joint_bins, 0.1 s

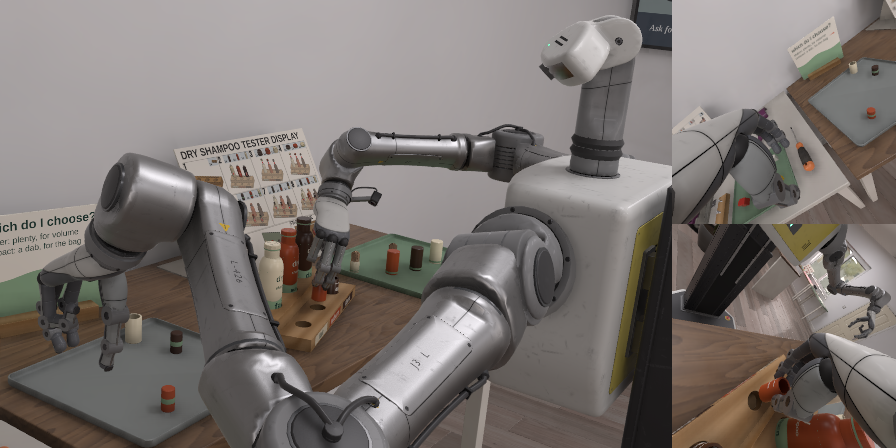R joints 66 62 -60 102 126 -71 -89, 581 -170 928, 15 23 -96, -65 75 8, 19, tips 16 32 134, 27 68 136, 7 67 135, -11 47 60. L joints -16 78 36 135 75 -81 34, 446 498 1051, 0 0 -100, -100 1 0, 57, tips 13 -14 134, 26 -87 135, 7 -87 135, -11 -43 71. Torso joints 681. Base. Camera -295 1131 1497, 52 -80 -28, -82 -56 7

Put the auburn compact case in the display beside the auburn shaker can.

128 128 128 126 128 126 125 10 128 128 128 128 128 128 128 128 128 128 128 128 128 128 128 128 128 128 128 140 128 128 128 128 128 128 128 128 128 128 128 128 128 128 128 128
